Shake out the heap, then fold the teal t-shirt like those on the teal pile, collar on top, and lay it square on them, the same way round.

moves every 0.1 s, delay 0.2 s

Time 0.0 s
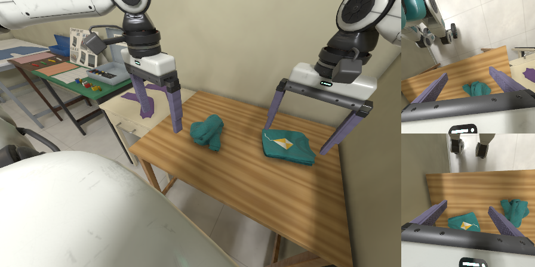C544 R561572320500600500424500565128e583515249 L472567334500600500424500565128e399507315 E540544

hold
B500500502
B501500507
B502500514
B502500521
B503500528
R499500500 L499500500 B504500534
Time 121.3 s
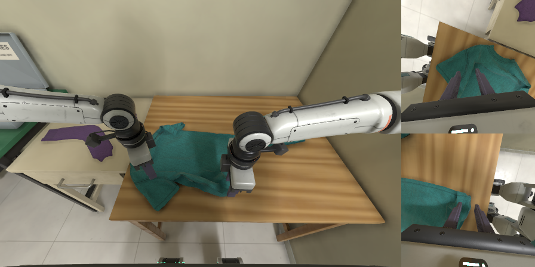C549 R523621297500600500495500400039e597536294 L459620309500600500448500586045e393526287 E500549

R500505500 L523506476500488500496
R500506500 L522508478500489499500
R500508500 L518511483500489499500
R500510500 L511514490499492500500
R500513500 L504515495499495500500
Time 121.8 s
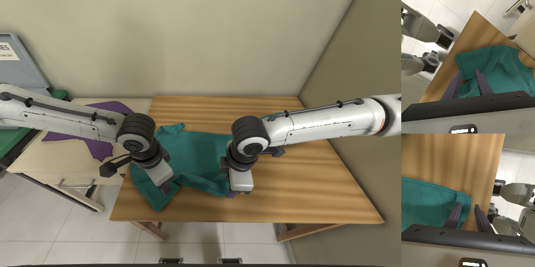C549 R523624297500600500496500400039e596538294 L471624296500600501428499569041e402528293 E500549

R500517500 L501518499
R500519500 L500520500
R500513500 L500513500
R500504500 L500504500
hold
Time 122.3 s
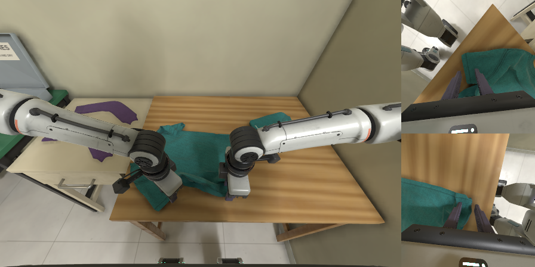C549 R523632297500600499496499400039e595543294 L472633295500600499425500566041e404534294 E500549

hold
L500500500
R500501500 L500501500
R500502500 L500502500
R500503500 L500502500
R500503500 L500502500
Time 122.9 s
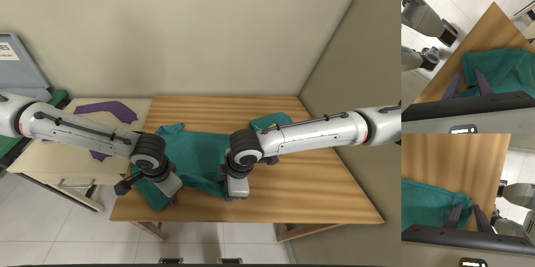C549 R523633297500600500496500400039e595543294 L472633295500600500425500566041e404534294 E500549

R500502500 L500502500
R500502500 L500503500
R500503500 L500503500
R500503500500500500489 L500502500500500500488
hold
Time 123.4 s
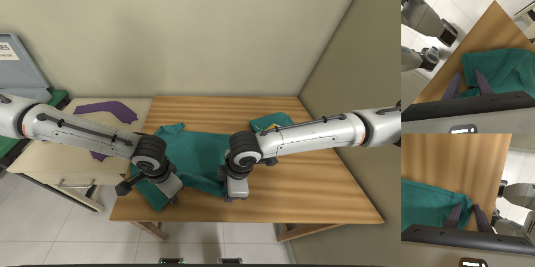C549 R523634297500600500496500400039e595544294 L472635295500600500425500566041e404535295 E500549

hold
hold
hold
R500501500 L500501500
R500502500 L500502500
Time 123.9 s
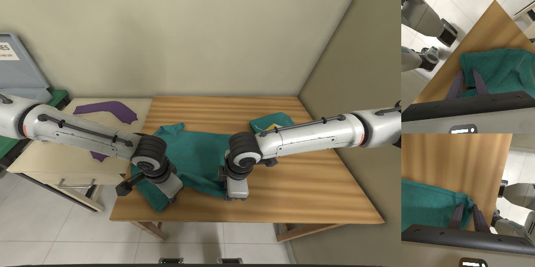C549 R523634297500600500496500400028e595544294 L472635295500600500425500566029e404535295 E500549

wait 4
R500502500
L500503500
L500502500
hold
R500503500
hold
R500502499
hold
L500503499
hold
L500502500
hold
hold
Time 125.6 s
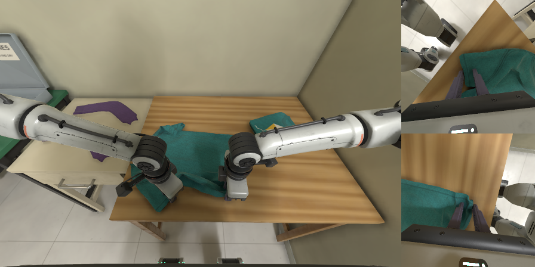C549 R523635297500600500496500400028e595544294 L472635295499600500425500566029e405535295 E500549

hold
R500503500
hold
hold
R500502500
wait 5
R500503500 L500503499
hold
L500502500
hold
R500502499
L500503499
hold
L500502500
R500503500
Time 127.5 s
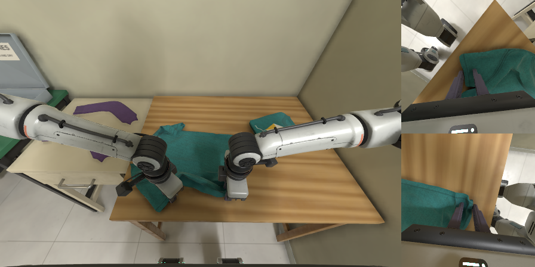C549 R523635297500600500496500400028e595544294 L472635295499600500425499566029e405536295 E500549

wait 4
R500502500
hold
hold
R500503500499500500490 L500503499500500499490
hold
L500502500
L500502500499500500500
hold
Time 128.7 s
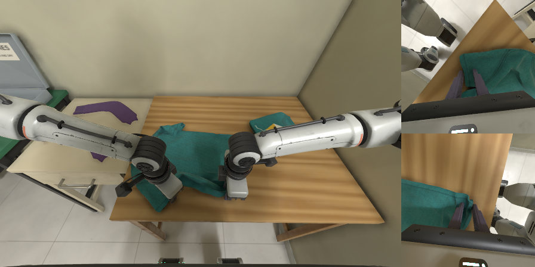C549 R523635298500600500496500400018e595544294 L472635295500600501425500566029e404536295 E500549

L500502499499500500497
hold
hold
hold
L500503499
hold
hold
L500502499
hold
hold
hold
hold
L500503499
hold
L500502499
hold
hold
hold
L500503499
hold
L500502499
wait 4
L500503499
hold
hold
L500502499
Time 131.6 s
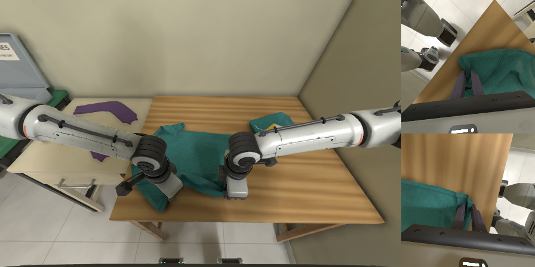C549 R523635297500600500496500400018e595544294 L472635295500600500425500566017e404536295 E500549

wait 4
L500503499
hold
hold
L500502499
hold
hold
hold
L500503499
hold
L500502499
hold
hold
R501503499500500500491 L500503499500500500492
R501503499500500500491 L500503499500500500492
R500503499499500500491 L500502499499500499492
R500503498499500500493
R501503498499500500495 L500503500499500500495
hold
R501503499 L500502499500500500500
